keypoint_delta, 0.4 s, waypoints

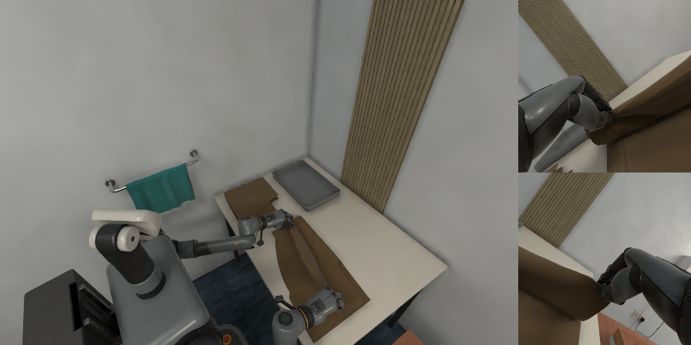R 189 888 357, 57 77 28, 69 -64 35, 0, tips 16 37 123, 24 52 125, 6 51 126, -13 48 121. L 75 940 722, 60 77 23, -71 64 -28, 0, tips 17 -38 123, 24 -52 125, 6 -50 125, -13 -48 121. Base. Camera 1034, -5 64 76, 100 8 0

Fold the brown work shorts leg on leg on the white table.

R477538488501500500501499499t506537481i498475487m500486492r500500500 L480524492514488503512485502t506464481i498523489m500511494r500500500 B500500500
